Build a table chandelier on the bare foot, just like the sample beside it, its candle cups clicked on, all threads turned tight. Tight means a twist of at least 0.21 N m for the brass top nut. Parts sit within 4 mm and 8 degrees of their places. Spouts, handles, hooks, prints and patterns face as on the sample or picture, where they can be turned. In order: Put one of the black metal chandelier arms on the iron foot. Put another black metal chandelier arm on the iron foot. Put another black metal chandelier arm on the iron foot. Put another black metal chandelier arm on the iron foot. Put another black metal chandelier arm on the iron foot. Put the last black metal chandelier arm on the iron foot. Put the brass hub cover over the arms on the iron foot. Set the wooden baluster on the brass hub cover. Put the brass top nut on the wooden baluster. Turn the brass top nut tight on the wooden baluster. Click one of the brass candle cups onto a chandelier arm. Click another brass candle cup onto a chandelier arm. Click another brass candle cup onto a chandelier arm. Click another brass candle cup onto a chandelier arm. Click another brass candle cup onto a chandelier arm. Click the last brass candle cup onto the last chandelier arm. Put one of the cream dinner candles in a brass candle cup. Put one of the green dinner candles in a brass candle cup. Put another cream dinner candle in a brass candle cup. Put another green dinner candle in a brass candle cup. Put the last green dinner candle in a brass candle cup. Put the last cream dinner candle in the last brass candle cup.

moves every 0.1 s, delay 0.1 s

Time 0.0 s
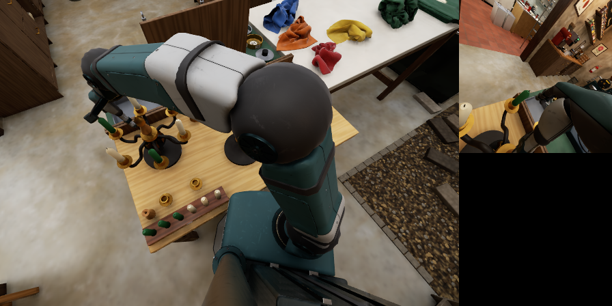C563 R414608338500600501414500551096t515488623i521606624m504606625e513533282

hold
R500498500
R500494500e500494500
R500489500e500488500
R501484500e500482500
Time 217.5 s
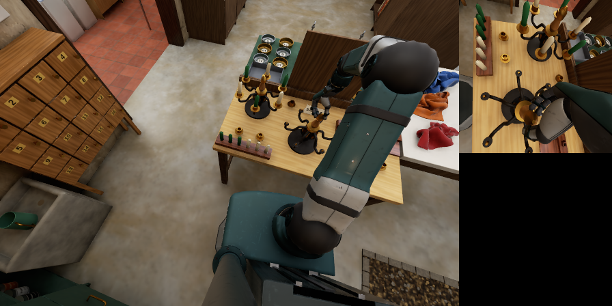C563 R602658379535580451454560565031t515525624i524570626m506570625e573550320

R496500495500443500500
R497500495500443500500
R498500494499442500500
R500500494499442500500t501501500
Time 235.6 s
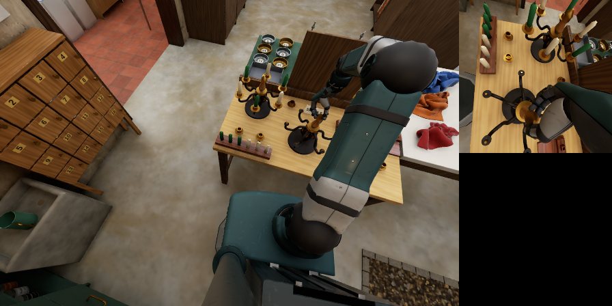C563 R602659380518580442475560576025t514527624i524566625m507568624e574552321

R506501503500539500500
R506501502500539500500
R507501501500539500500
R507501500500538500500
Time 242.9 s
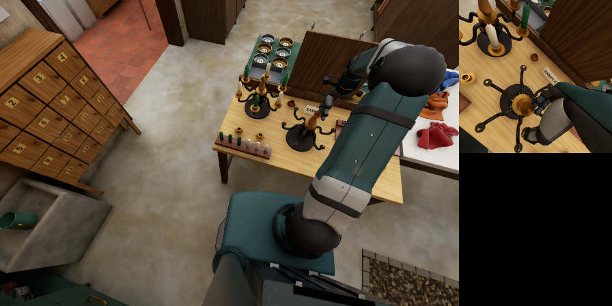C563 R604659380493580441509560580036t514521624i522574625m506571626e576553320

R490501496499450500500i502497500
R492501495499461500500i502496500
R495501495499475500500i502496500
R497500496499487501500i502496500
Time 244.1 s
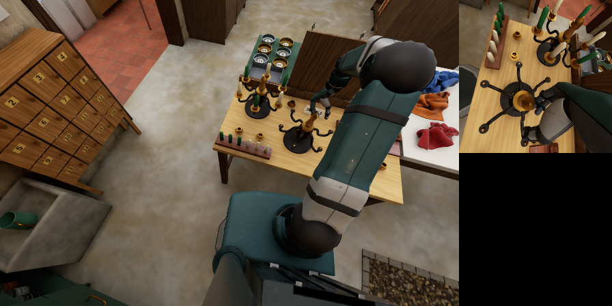C564 R603659380535580451454560565034t515522624i525571626m506571626e573551320

R492500498499499500500
R489499498499498500500i500497499
R486499498499497500500
R484499499i501500499
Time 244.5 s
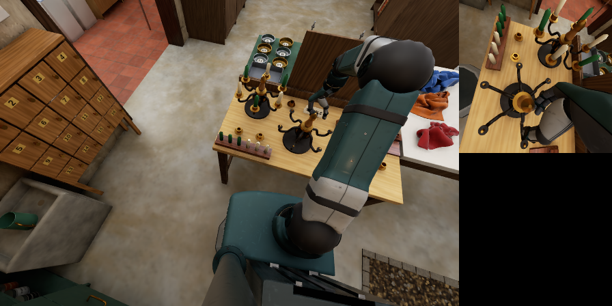C564 R600660380536580452452560564032t515522624i523567625m506571626e571551320

R485499499500498500500
R489499499i502502500
Ri502502501
hold
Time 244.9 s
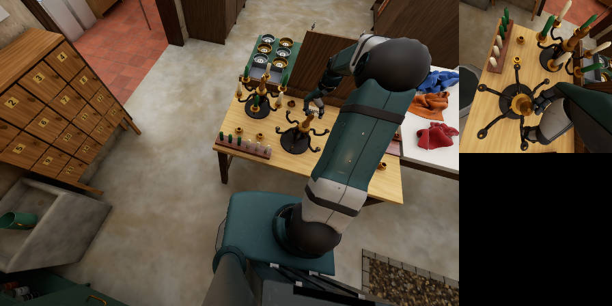C564 R596659381537580453451560563033t515522624i524570625m506571626e570550320

Ri501502501
Rt500501500i501501500m500498499
Rt500505500i500501500m500495500
Rm500495500
R499500498499500500500t500504500m500495500
Rt500504500m500495500
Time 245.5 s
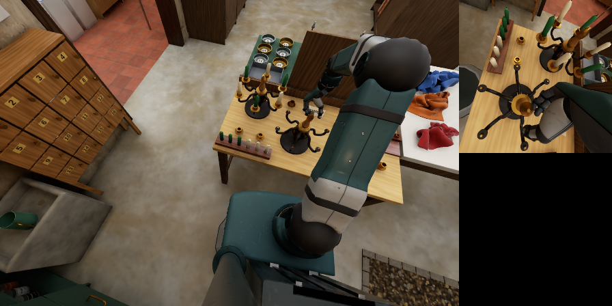C563 R596659381537580453451560563027t515526624i523571625m506566625e570550320

Rm500495500
Rt500503500m500495500
Rt500503500m500495500
Rt500503500m500495500
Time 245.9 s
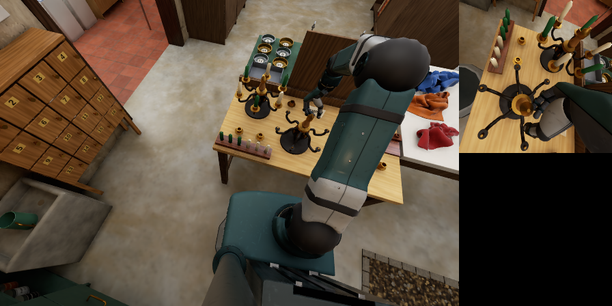C563 R596659381538580453450560562021t515530624i523571625m506560625e570550321

Rt500503500m500495500
Rt500503500m500495500
Rt500503500m500495500
Rt500503500m500496500
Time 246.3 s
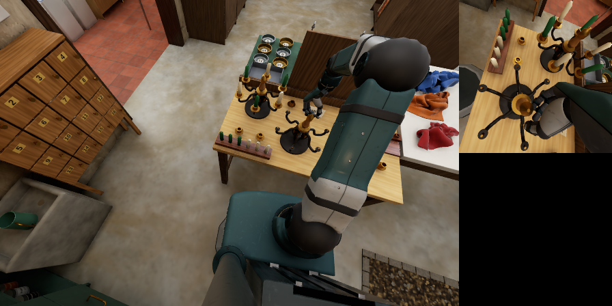C563 R596659381537580453450560562014t515534624i523571625m506554626e570550321

Rt500503500
Rt500504500
hold
Rt500504500
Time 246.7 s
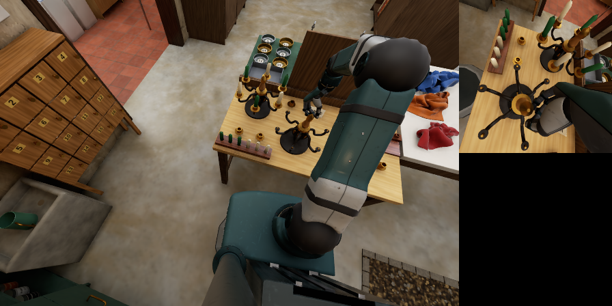C563 R596659381537580453451560563008t515538624i524571625m506551625e570550321

Rt500504500
Rt500504500
Rt500502499i500499500m500498499
Rt501511495i500494499m499493496
Rt502521489i499488497m499488493
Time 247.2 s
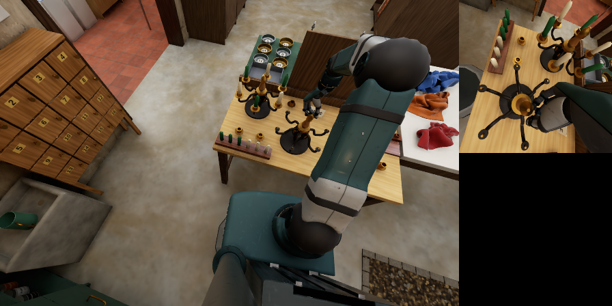C563 R596659381537580453451560563004t516542624i524571625m506551625e570550321

Rt502521490i499488497
R500499499t500508497i499494499m499494497
Rt500516492i499491498m498491495
Rt500517491i499490497m498492495
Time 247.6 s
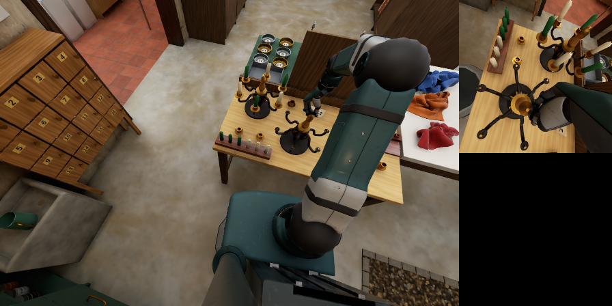C564 R596659381537580453451560563000t519553619i523565624m506544622e570550320

hold
R500499499500503500500
R500499499500508500500i499489497
R501499500500516500500t496486507i501499501m501510506
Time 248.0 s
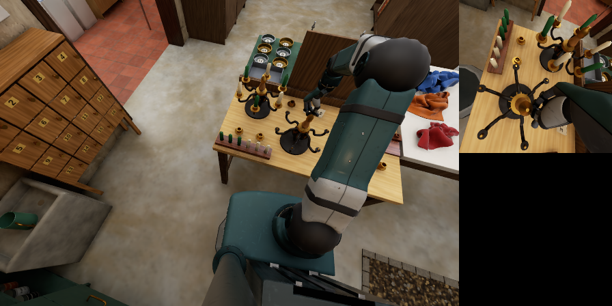C564 R596659381536580452452560564000t519558618i523565624m505540619e570550320

R502500501500525500500
R503500501500530500500i501497501
R503500501500531500500i500496500
R503500501500526500500i500495500
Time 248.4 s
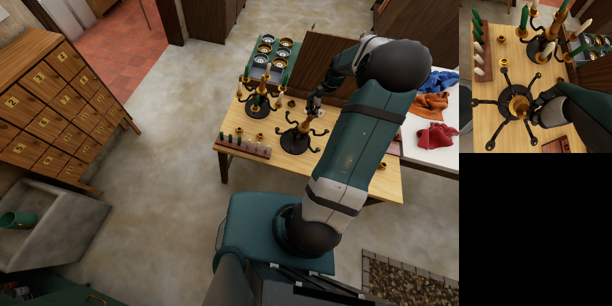C563 R596659381515580442480560577000t518548623i524563626m506546623e572551321

R502500500500518500500i500494500
R501500500500510500500i500495500
Ri500494500
Ri500493499
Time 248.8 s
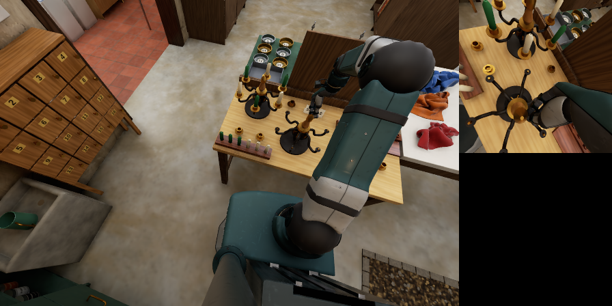C563 R597659381500580440499560580000t517547624i524558626m506546623e573551321

R501499500500500500500t498489501i499500499m501512502
R504496502500501500500t498477501i500514500m501521502
R507492503500502500500t498473500i500521499m501523501
R506484502500506500500t499479500i500518500m500520501
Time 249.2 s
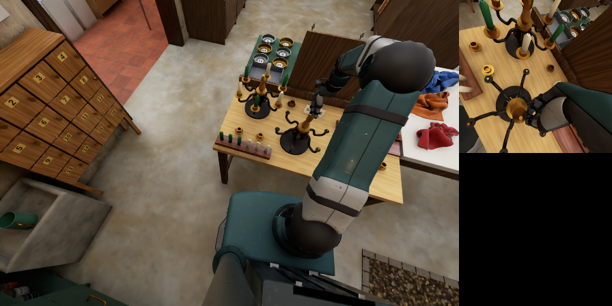C563 R598658381500580440500560580015t516532625i524563626m507561625e573552320

R503476501500511500500m500513500
R500477499500514500500
R498482498500517500500
R497490497500521500500
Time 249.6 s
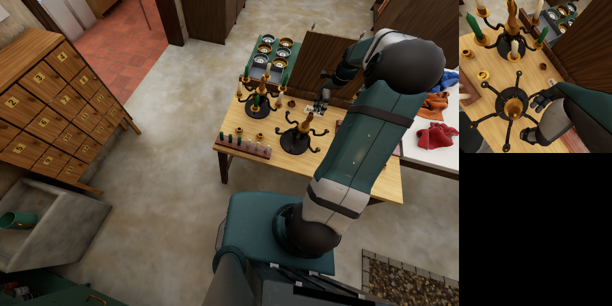C563 R598650382491580441512560579045t515517625i524577626m507577625e573549318

R496494496500524500500
R495497496500525500500
R494499495500525500500
R494501495500525500500
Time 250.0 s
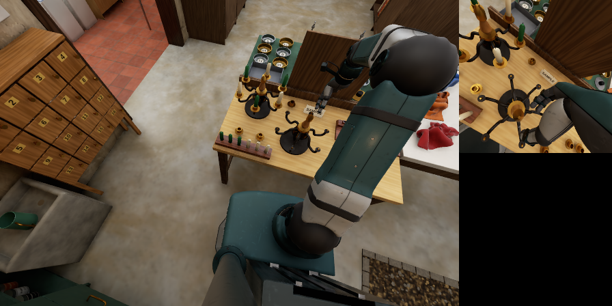C563 R595647380469580449541560568046t515516625i524577626m507578625e572545314

R494502495500525500500
R495504496500523500500
R496507497500520500500
R498509498500513500500
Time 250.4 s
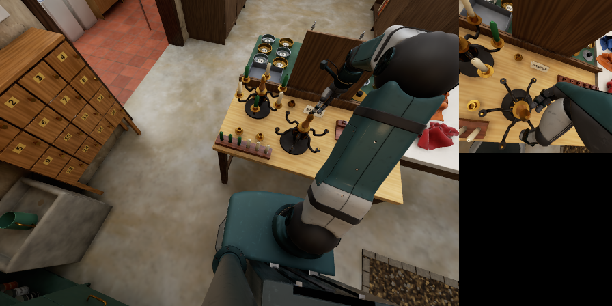C563 R593648379453580463563560549046t515516625i524577626m507578625e571543312

R499510498500507500500
R500507499500503500500
R500503500
hold
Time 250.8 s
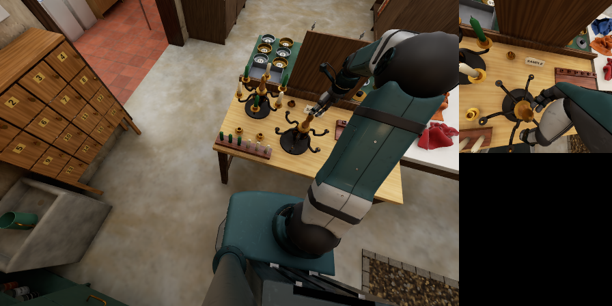C563 R592652378449580468568560542046t515516625i524577626m507578625e571543312

hold
hold
R500503500
R500507500
R499512500
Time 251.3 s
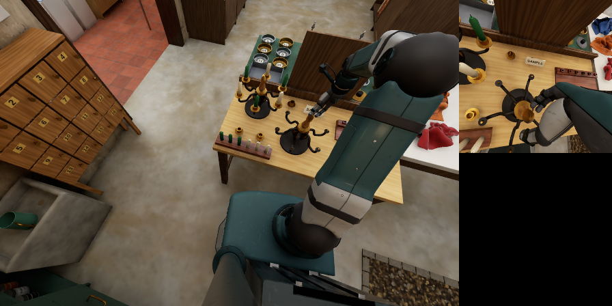C563 R592653379449580468568560543046t515516625i524577626m507578625e572543312

R499514499
R500512499
R500509500
hold
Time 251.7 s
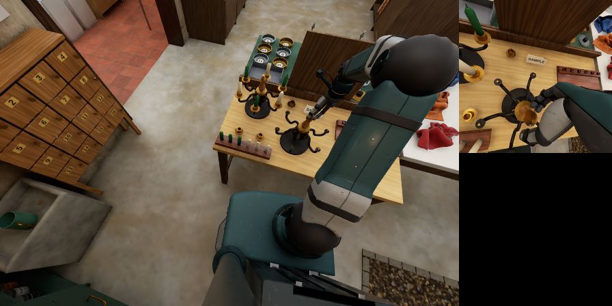C563 R592658378449580468568560543046t515516625i524577626m507578625e573546315

hold
hold
Rt500507499i500494499m499495500
hold
Rt500506500i500494500m500495500
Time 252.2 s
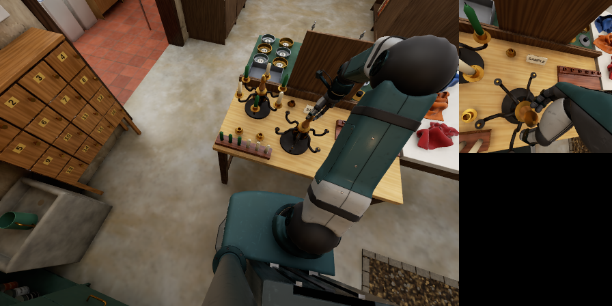C563 R592659378449580468568560543040t515519624i524574625m506575625e573546315

Rt500503500i500496500m500495500
Rt500503500i500496500m500495500
Rt500504500i500495500m500495500
Rm500495500
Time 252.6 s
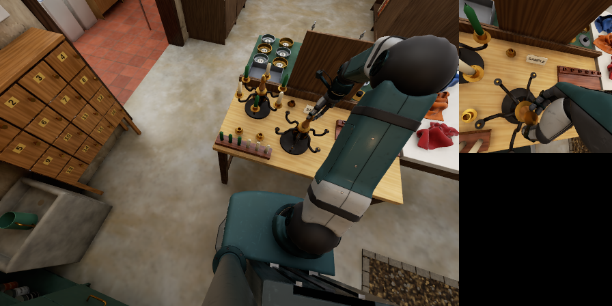C563 R592659378449580468568560543031t515524624i524569625m506570625e573546315

Rt500500499i499500500m500499500
Rt501512497i499495498m500495498
Rt502524493i498489497m500490496
Rt503531489i498485495m499486494
hold
Rt503530489i498485496m499484494
hold
Ri498486496m500485495
R500501499t503531488
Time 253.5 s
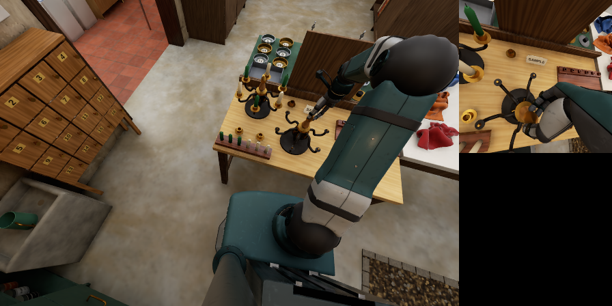C563 R592658379449580469568560543023t515527624i524564625m505565625e572546315

R503501499499501500500
R505501499
R508501499499501500500
R509501499499502500500m500489495
R508501499
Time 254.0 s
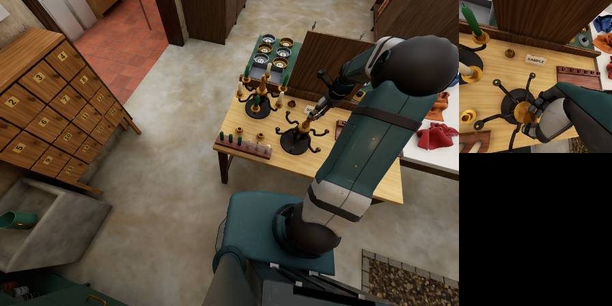C563 R594658378449580469568560542023t516525625i524563625m506563624e574546315

hold
hold
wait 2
R502501500500500500500t501533487i498489496
R499501500
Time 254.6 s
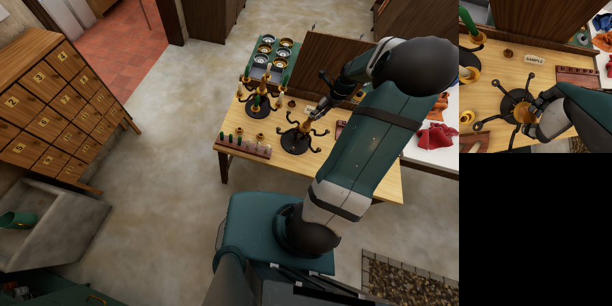C563 R594658378449580469569560541023t516525625i524563625m506563624e574546315

R498501500500499500500
R497501500
R498501500499499500500
hold
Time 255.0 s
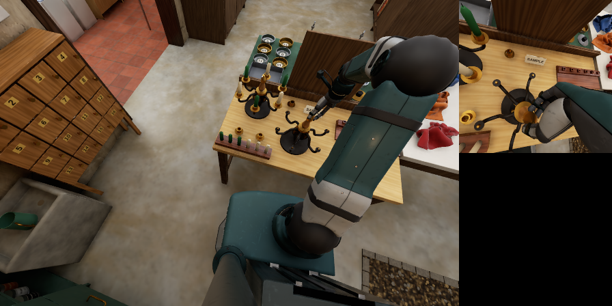C563 R592658379449580469568560542023t516527624i525564625m505565624e572546315

R498501500
hold
hold
Rt501535485i497485495m500486495
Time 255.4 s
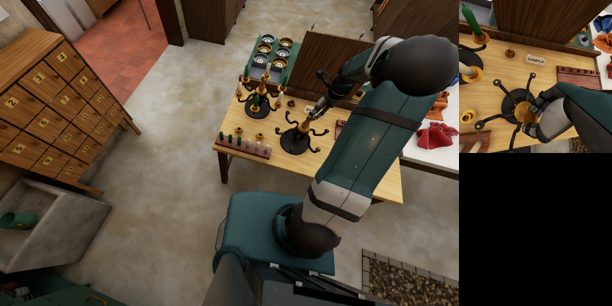C563 R592658379449580469568560542023t516527624i524564625m505565624e572546315

R499501499t502538483i497483494m500485494
R500501498499501500500m500484494
R500501498499504500500t502538482m500484493
R500501498499508500500
R501502498499511501500
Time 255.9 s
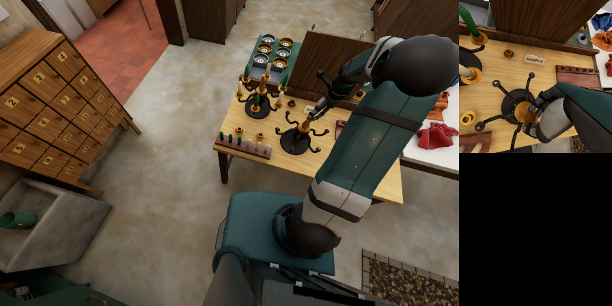C563 R592658378447580472571559538022t514527624i525563625m505565624e573545314

R501502498499512501500
R501501497499512501500
R500501497499510501500
R500502498499506501500t507539482i497486494
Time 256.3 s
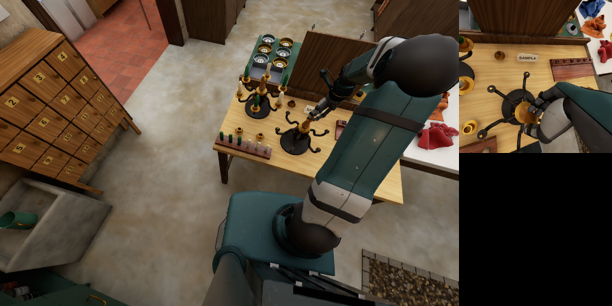C564 R592658378443580482576559526021t511527624i525562624m505566624e573544313

R500502498499503501500
hold
hold
hold
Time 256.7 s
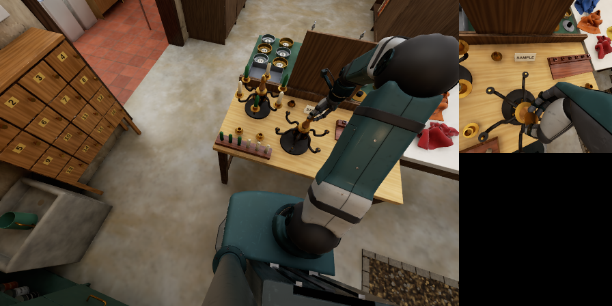C563 R592658378443580483577560524021t511527624i525561624m505566624e573544313

hold
R500501499499504501500t509539482
R500501499499507501500
R500501499499508501500
